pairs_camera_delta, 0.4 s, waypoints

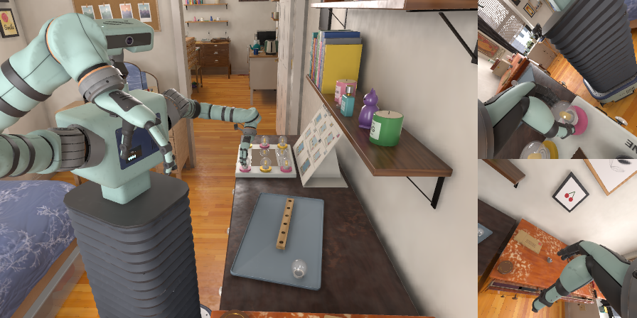R -149 1 513, 2 90 43, 88 19 -44, 81, tips 13 -10 103, 18 89 104, 3 90 105. L 27 6 1461, 3 90 43, 24 -43 87, 43, tips 14 -11 105, 18 -67 106, 3 -66 105. Base. Camera 713, -2 -90 -43

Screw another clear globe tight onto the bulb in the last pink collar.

R: position x=+0 y=+0 z=+0 rotation rx=-0.1 ry=+0.2 rz=+0.0 | L: position x=+5 y=-18 z=+3 rotation rx=-0.1 ry=-4.8 rz=-2.2 grip=+10 thumb thumb_x=+0 thumb_y=+6 thumb_z=+0 index index_x=+0 index_y=-7 index_z=+0 middle middle_x=+0 middle_y=-7 middle_z=+0 | base forward=+0 left=+0 turn_left=+0.0
